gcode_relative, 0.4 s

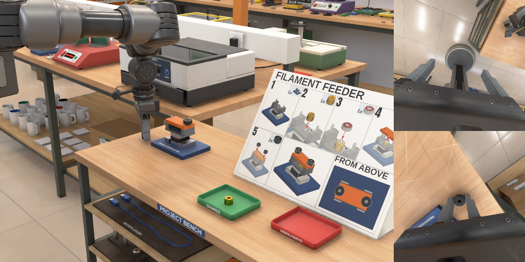R 546 -139 17, 0 0 -100, 53 85 0, 28. L 373 105 333, 0 0 -100, 0 -100 0, 110. Base. Camera -421 -1260 596, 68 64 -36, 68 -73 -1

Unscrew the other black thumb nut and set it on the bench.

T1 G91 G1 X-0.4 Y0.5 Z5.5 A0.0 B0.0 C-3.1 S39.9
